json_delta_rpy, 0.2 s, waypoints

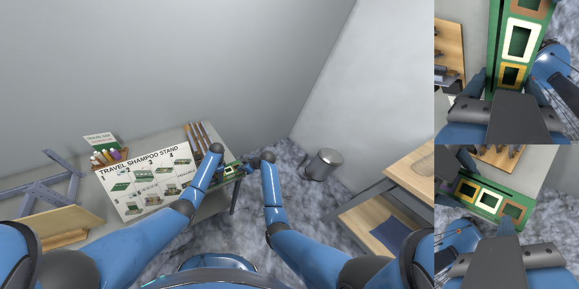R 592 -129 861, 28 47 -84, 86 -50 1, 0. L 567 8 838, -2 -1 -100, -91 -42 2, 81. Base. Camera 105 3 1602, 68 1 -73, 1 -100 0

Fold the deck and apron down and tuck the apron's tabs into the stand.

{"right": {"position": {"x": 1.3, "y": 0.1, "z": -3.7}, "rotation": {"roll": -0.3, "pitch": 0.9, "yaw": -0.1}}, "left": {"position": {"x": 1.0, "y": -0.2, "z": -2.3}, "rotation": {"roll": 1.0, "pitch": -0.9, "yaw": 0.0}, "grip": 0.76}, "base": {"forward": 0.1, "left": -0.2, "turn_left": 0.0}}
